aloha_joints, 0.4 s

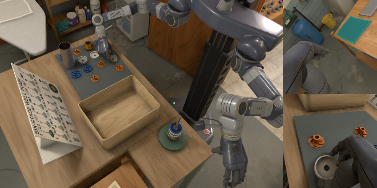R joints 92 71 -91 68 117 -86 -60, 356 -436 26, -28 32 -91, 75 66 0, 35, tips 15 12 125, 15 81 126, 7 43 74, -10 40 66, -21 39 59. L joints 52 101 -61 69 51 -109 64, 556 436 331, -1 0 -100, -50 -87 0, 96, tips 15 12 123, 21 -106 124, 4 -106 125, -13 -107 122, -28 -104 102. Torso joints 581. Base. Camera 965 438 1126, -42 -41 -81, -74 67 5
[0.904, 1.754, -1.066, 1.209, 0.896, -1.901, 1.108, 1.00, 0.015, 0.012, 0.123, 0.021, -0.106, 0.124, 0.004, -0.106, 0.125, -0.013, -0.107, 0.122, -0.028, -0.104, 0.102, 1.602, 1.238, -1.594, 1.194, 2.034, -1.498, -1.040, 0.36, 0.015, 0.012, 0.125, 0.015, 0.081, 0.126, 0.007, 0.043, 0.074, -0.010, 0.040, 0.066, -0.021, 0.039, 0.059, 0.581, 0.000, 0.000, 0.000]

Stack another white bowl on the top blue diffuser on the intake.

[0.903, 1.756, -1.065, 1.207, 0.897, -1.902, 1.107, 1.00, 0.015, 0.012, 0.123, 0.021, -0.106, 0.124, 0.004, -0.106, 0.125, -0.013, -0.107, 0.122, -0.028, -0.104, 0.102, 1.631, 1.294, -1.573, 1.388, 2.064, -1.451, -0.861, 0.21, 0.016, 0.023, 0.124, 0.017, 0.067, 0.124, 0.007, 0.043, 0.071, -0.010, 0.040, 0.063, -0.020, 0.039, 0.056, 0.580, 0.000, 0.000, 0.000]
